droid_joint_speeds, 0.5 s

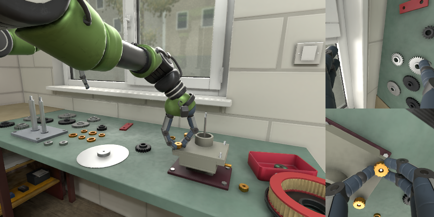R joints -1 -22 106 -37 -65 -112, 352 -278 104, 0 0 -100, -54 84 0, 12, tips 0 -15 144, 12 15 146, -12 13 146. L joints 5 2 112 -1 -111 -6, 563 260 288, 69 1 -72, -72 1 -69, 126, tips 0 75 145, 12 -74 147, -12 -74 147. Torso joints 823. Base. Camera -121 -441 315, 89 41 -21, 42 -91 2

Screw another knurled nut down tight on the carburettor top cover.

[-0.08, 0.18, -0.13, -0.11, -0.66, 0.76, 1.00, 0.000, -0.002, 0.003, 0.000, 0.000, 0.000, 0.000, 0.000, 0.000, 0.00, 0.00, -0.01, 0.00, 0.00, 0.00, 0.00, 0.000, 0.000, 0.000, 0.000, 0.000, 0.000, 0.000, 0.000, 0.000, 0.000, 0.000, 0.000, 0.000]
